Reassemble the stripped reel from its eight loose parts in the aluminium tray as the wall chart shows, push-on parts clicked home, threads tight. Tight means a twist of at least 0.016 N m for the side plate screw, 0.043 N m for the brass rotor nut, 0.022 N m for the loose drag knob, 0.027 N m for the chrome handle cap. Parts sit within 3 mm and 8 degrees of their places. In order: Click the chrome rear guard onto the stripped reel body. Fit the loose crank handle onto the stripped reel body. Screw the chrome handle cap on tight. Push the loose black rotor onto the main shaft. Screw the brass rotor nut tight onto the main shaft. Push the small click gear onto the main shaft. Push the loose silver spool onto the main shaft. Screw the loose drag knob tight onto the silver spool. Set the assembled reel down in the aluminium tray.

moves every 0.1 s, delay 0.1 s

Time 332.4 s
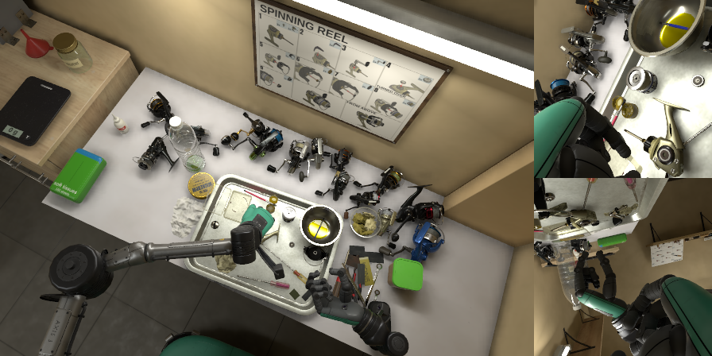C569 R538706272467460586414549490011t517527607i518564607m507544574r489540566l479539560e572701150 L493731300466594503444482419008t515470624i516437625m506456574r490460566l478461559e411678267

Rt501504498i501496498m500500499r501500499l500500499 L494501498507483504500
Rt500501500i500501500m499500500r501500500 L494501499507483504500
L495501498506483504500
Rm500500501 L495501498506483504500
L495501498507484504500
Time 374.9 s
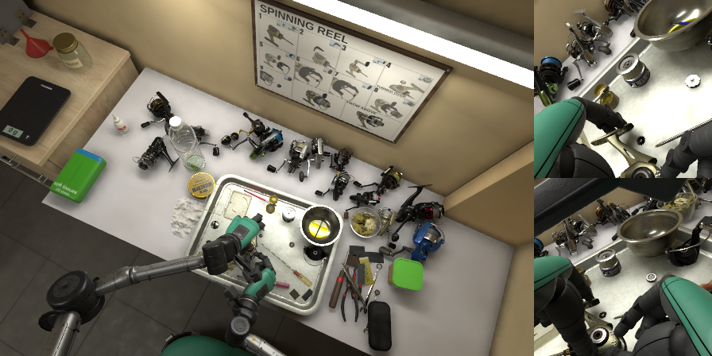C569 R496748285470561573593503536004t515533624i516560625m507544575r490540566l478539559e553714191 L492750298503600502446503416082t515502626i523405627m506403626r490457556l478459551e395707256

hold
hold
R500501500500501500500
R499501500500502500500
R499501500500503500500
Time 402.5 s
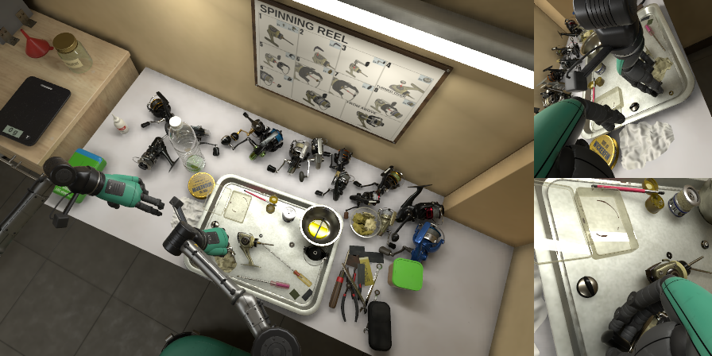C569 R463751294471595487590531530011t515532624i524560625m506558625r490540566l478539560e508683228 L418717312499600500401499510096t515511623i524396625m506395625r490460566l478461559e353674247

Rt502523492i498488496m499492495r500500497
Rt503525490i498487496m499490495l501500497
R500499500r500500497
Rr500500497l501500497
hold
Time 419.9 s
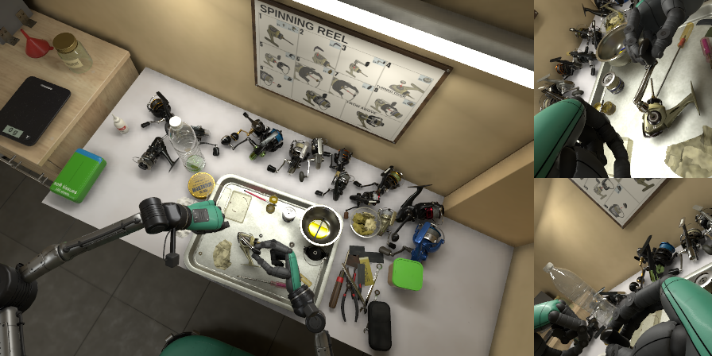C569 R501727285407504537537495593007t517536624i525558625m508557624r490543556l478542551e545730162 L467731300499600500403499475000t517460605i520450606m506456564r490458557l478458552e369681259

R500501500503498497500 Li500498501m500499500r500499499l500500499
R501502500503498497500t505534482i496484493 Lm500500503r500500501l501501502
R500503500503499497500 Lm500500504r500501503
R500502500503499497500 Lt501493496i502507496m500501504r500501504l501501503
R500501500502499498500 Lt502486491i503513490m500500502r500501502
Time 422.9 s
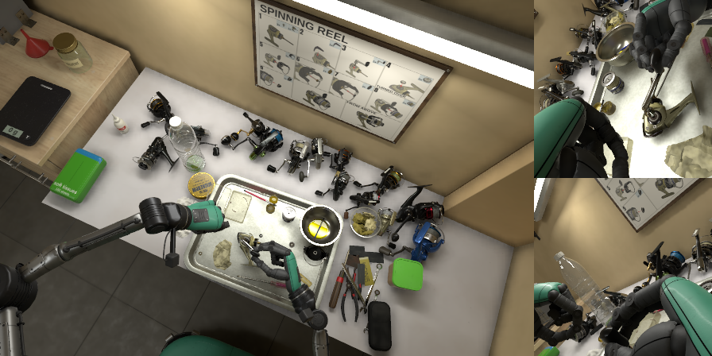C569 R500733284407511535532479592007t518536624i525559626m510557624r490543556l478542551e539734162 L467731300499600500403499475000t517460604i520449607m507456562r490457556l478458551e369681259

R501504501 Lm500500503r500501502l501501502
R501504501 Lt501498498i501503498m500501505r500501504l501501503
R500505500 Lt502490494i502510493r500501503l500501503
R500505500 Lt503483489i503515488m500500501r500500501l500500501
R500504500 Lt503486491i503513490m500499498r500499497l500499498
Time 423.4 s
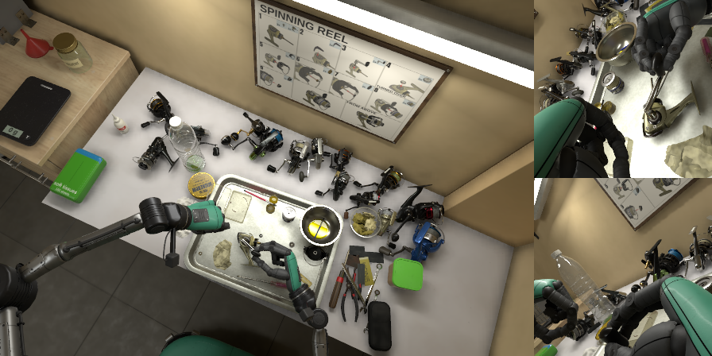C569 R500735285407511535532479592007t518536624i526559626m510557624r490543556l478542551e537734163 L467731300499600500403499475000t517460603i520449606m507456566r490458559l478459554e369681259

R501504501 Lt502490494i503509494m500500497r500499497
R501504501 Lt501495497i502505497m500500497
R501503500 Lt501500500i501500500m500500497r499499498l500499498
R500501500 Lt500502501i500498501m500499498
Lt500502501m500500501r500500501l500501501
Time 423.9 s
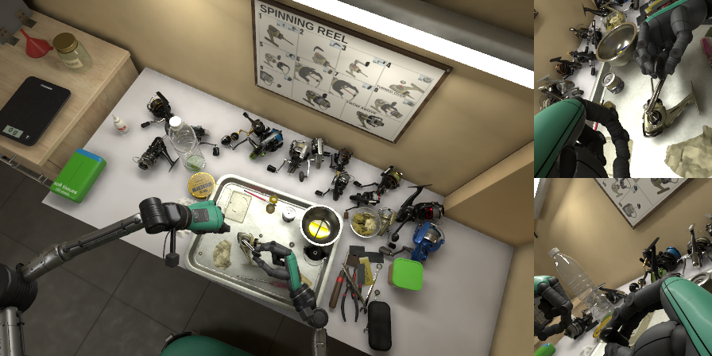C569 R501737285407511535532479592007t518536624i526559626m510557624r490543556l478542551e536735163 L467731300499600500403499475000t517460604i521448606m507455562r490456555l478457550e369681259

Lm500500504r500501503l501502503
R500500500 Lt501493497i501507496m500501505r500502504l501502504
Rt503533483i496485494m495482489 Lt503486492i503514491m500500503r500501502l501501502
R500501500 Lt503483489i503516488m500500499r500500499l500499500
R500502500 Lt502488493i501510493m500500497r500499497l500499498
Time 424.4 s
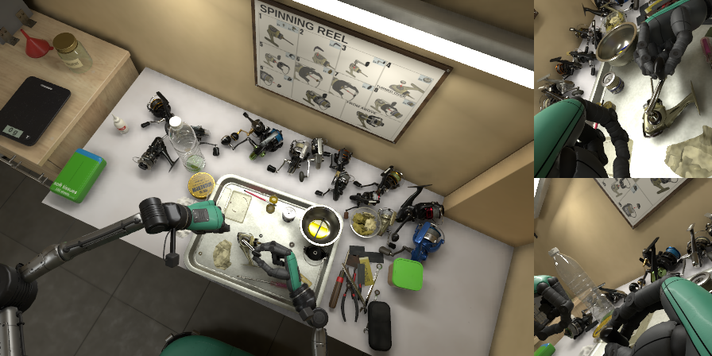C569 R501737285407511535532479592007t518536623i526559626m508557624r490543556l478542551e536735163 L467731300499600500403499475000t516459604i520450606m507456566r490458559l478460554e369681259

Rm497484491 Lt502493496i502507496m500500497
Lt502498498i502502498m500500497r500499498l500499498
Lt501502501i501498501m500499497r500499498l500499498
Lt501502501m500499500r500500499l500500499
R500501500500500499500 Lm500500503r500501502l501501502
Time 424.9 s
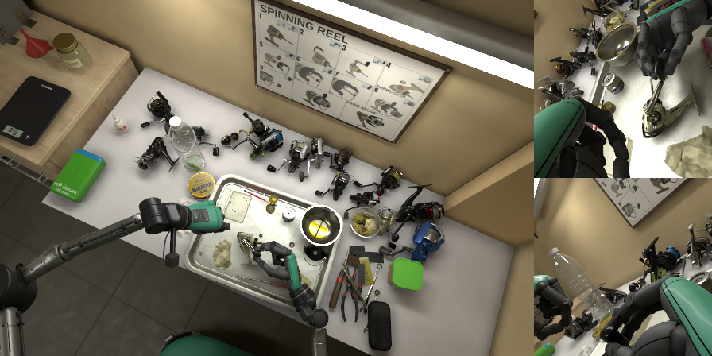C569 R501737285407510535532479592007t518536623i526559626m508557624r490543556l478542551e536735163 L467731300499600500403499475000t517461605i521448607m507455562r490457555l478458550e369681259

L504501499500497499500t501498498i500503498m500501505r500501504l501501503
L512504496501491497500t502489494i502510493l501501503
L520506493503486496500t503483489i503516488m500500501r500500501l501500501
L522506492504484495500t503485491i504513490m500499497r500499498l500499498
L523506491504484495500t502490494i503509494m500500497l500499498
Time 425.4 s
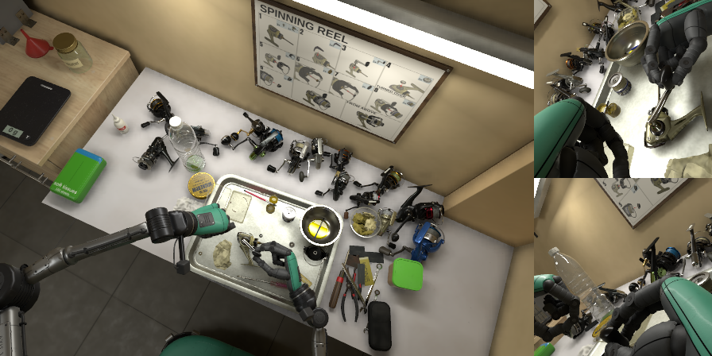C569 R501737285407511535532479592007t518536623i526559626m508557624r490543556l478542551e536735163 L474732298504600503409505460000t517459604i519449606m507456565r490458558l479459553e371683259

L522507491503485495500t501495497i502505497m500500497r500499498l500499498
L521507492503485495500t500500499i501501499m500499497r500499498l500499498e512508503
L519508493503485495500t500503501i500498501r499499498
L516508496503487496500m500500501r500501500l500501501
L512511497m500501504r500502502l501502503
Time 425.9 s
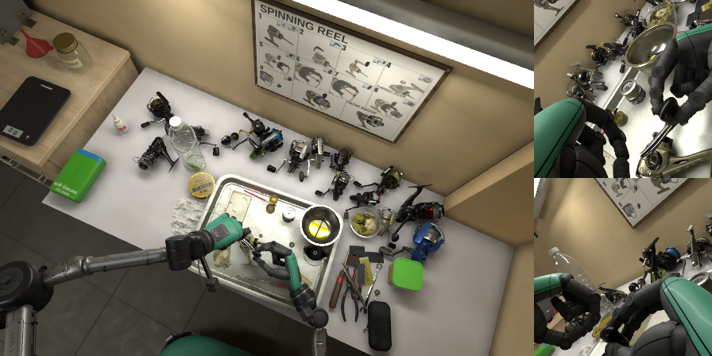C569 R501737285407511535532479592007t518536623i526559626m508557624r490543556l478542551e536735163 L484736295510599510422514439000t517462604i520448607m507455561r490457556l478458550e376688260

Rt502533483 L507513500501498499500t501493497i501507496m500501505r500502504
L504515501t503484491i503514490r500501502
L502512501t503482489i503516488m499500500r500499500l500499500
L501506501t502487492i501511492m500500497r500499497l500499498
Lt502492495i502507495
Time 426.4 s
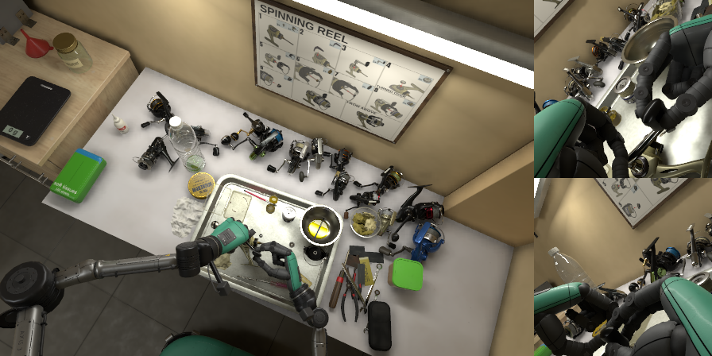C569 R501737285407511535532479592007t518536623i526559626m508557624r490543556l478542551e536735163 L486742295511599511423515438000t516459604i520450606m506456565r490458558l478459552e379691260

Lt502497498i502503498m500500497r500499498l500499498
Lt501502501i501498501m500499497r500499498l500499498
Lm500499499r500499499l500500499
L500501501t500502501i499498501m500500503r500501502l501501502
L500502501t501498498i500502498m500501505r500502504l501502504
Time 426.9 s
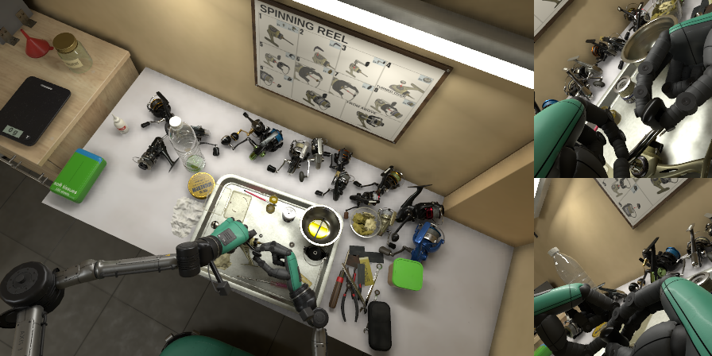C569 R501737285407511535532479592007t518536623i526559626m508557624r490543556l478542551e536735163 L486742295511599511423515438000t517461605i520448607m507455562r490457556l478458550e379691260

L501502501t502489494i502510493
L501502501t503483489i503516488m500500501r500500501l500500501
L501504501t503485491i504513490m500499498r500499498l500499498
L500506501t502490494i503509494m500500497
L500506501t501495497i502505497m500500497r500499497l500499498
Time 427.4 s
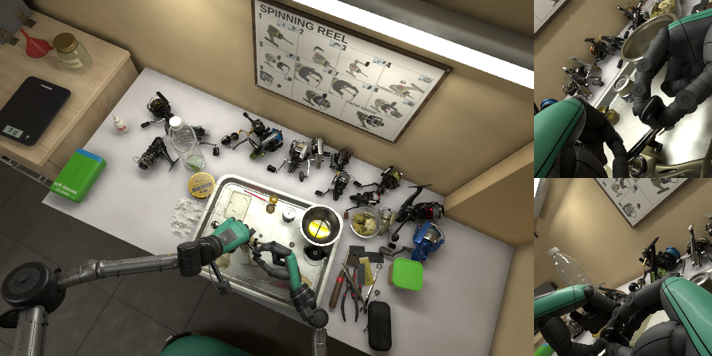C569 R501737285407511535532479592007t518536623i526559626m508557624r490543556l478542551e536735163 L487743295511599511423516438000t517459603i519449606m507455564r490458557l478459552e379692260

L500508501t501500500i501501500m500499497l500499498
L501510501t500503501i500498501m500499498r499499498
L501511500m500500501r499500501l501500501
L500511501m500501504r500501503l501501503
Li500497503m500501505r500501504
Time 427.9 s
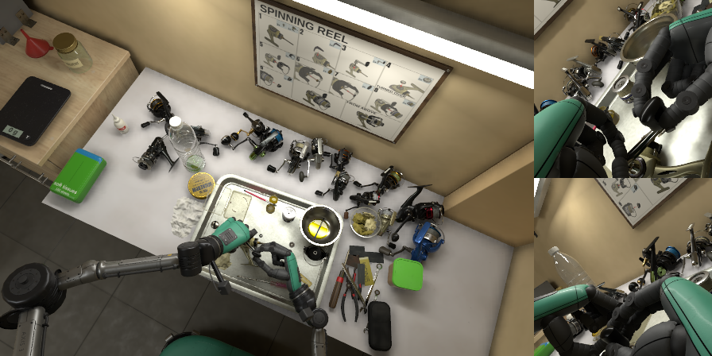C569 R501737285407511535532479592007t517536623i526559626m508557624r490543556l478542551e536735163 L487744296512599512423517438000t517461602i520449604m507455563r490457557l478458552e380692260

Lm500501504r500501503l501501503
Rt501533483
Lm500500502
L499507499r500500501
L498500499
L498494498
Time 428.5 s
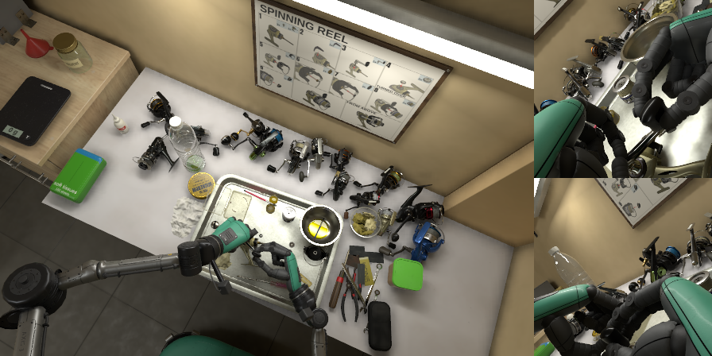C569 R501737285407511535532479592007t517536623i526559626m508557624r490543556l478542551e536735163 L487744296512599512423516438000t517461602i521448604m507456568r490458560l479459554e379692260

R500500501 L498488498t501498500i500502501
L497483498t502489494i502510494
L494483499t503482489i503517488m500500498r500500498l500500499e494489502
L491486501499503501500t503485491i504513490m500500497r500499497l500500498
L487488504498509503500t502490494i503509494
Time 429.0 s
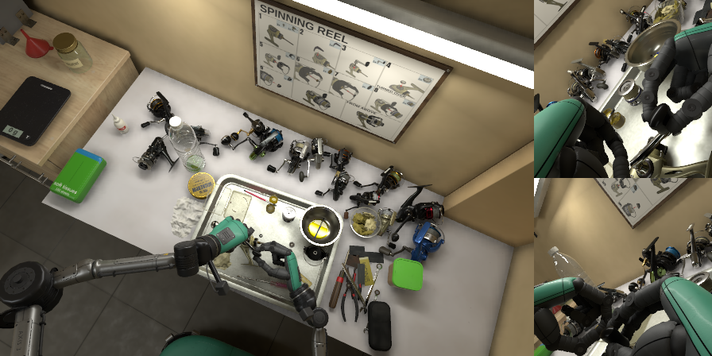C569 R501737285407511535532479592007t517536623i526559626m508557624r490543556l478542551e536735163 L485738295511599511423516438000t517459603i520449606m507456567r490458560l479459554e377688260

L483489506497514505500t501494497i502505497m500500497r500499497l500499498
L479491507496515505500t500499500i501501500m500500497l500499498
L478492507496515505500t500502501i500498501r500499498l500499498
L477493508497516505500m500499500r499500500l501500500
L478493508497516505500m500500502r500501502l501501502
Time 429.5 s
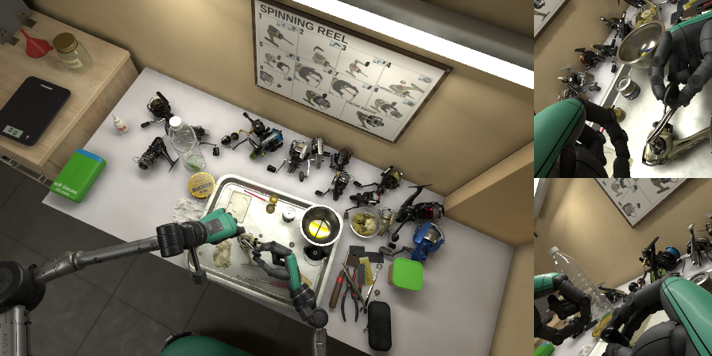C569 R501737285407511535532479592007t517536623i526559626m508557624r490543556l478542551e536735163 L476733298505600504410506457000t517461604i521448607m507456563r490457556l478458551e371682259

L477493508496516505500t500498498i500503498m500500504r500502503l501501503
L482494505497512504500t501489494i502511493
L491497503498507502500t503483489i504516488m500500501r500500501
L498499500t503485491i504513490m500500497r500499498l500499498
Lt502490494i503509494
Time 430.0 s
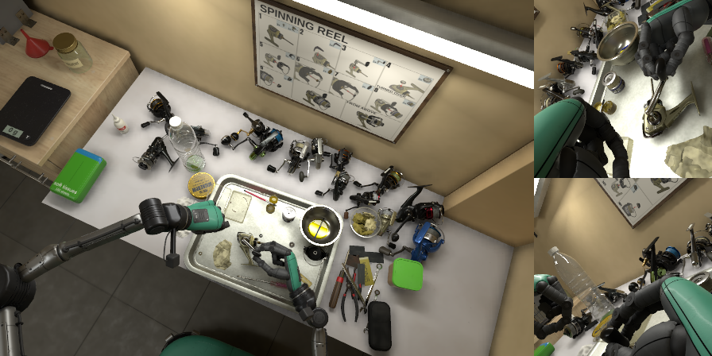C569 R501737285407511535532479592007t517536623i526559626m508557624r490543556l478542551e536735163 L467730300499600499403499475000t517459604i520449606m507456566r490458559l479459554e369680259

L500500500t501495497i502505497m500500497r500499497
Lt501500500i501501500m500500497r500499498l500499498
R500499500 Lt500503501i500498501m500499498r500499498
R500498500 Lm500500501r499500500l500500501
R500496500 Lm500500504r500501502l501501502
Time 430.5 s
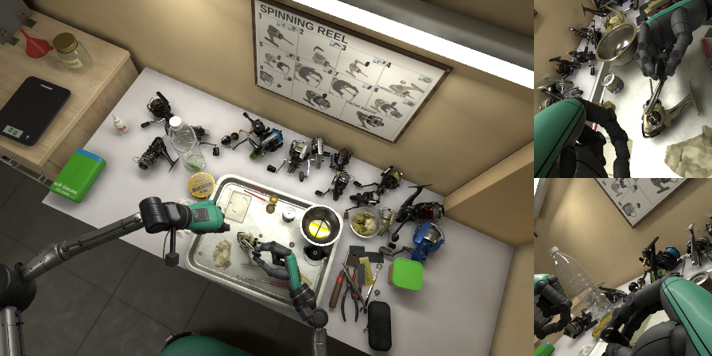C569 R501737285407511535532479592007t517536623i526559626m508557624r490543556l478542551e536735163 L467731300499600499403499475000t517461604i521448607m507455561r490457555l478458550e369680259

R500496499 Lt501493497i501507496m500501505r500501504l501502503
R500497499 Lt503485491i503514490
Lt503482489i503516488m499500500r499500500l501500500
Lt502487492i501511492m500500497r500499497l500499498
Lt502492495i502507495
